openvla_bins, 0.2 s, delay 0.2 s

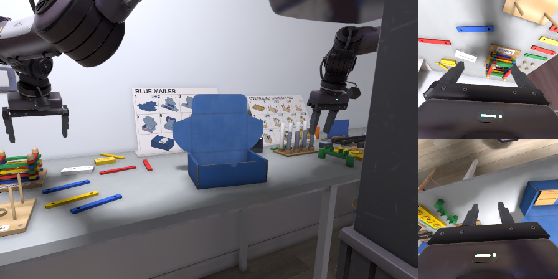R 350 -32 805, -8 89 44, -95 6 -30, 46. L -467 -14 698, -27 81 53, -80 12 -58, 110. Base. Camera 302, 1 -98 -21

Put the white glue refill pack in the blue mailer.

127 128 126 128 128 128 106 127 129 127 128 128 128 255 118 159 109
